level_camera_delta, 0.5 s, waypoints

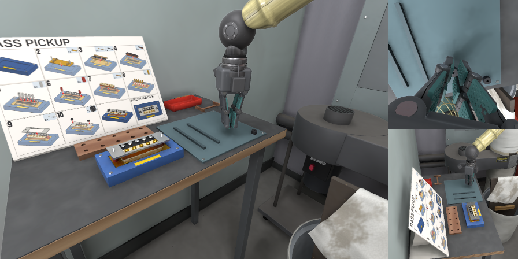R 103 228 529, 0 100 0, 99 0 14, 10. Camera 274, 0 44 90, 100 -1 0

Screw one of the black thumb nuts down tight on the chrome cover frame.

R418453456500456500498
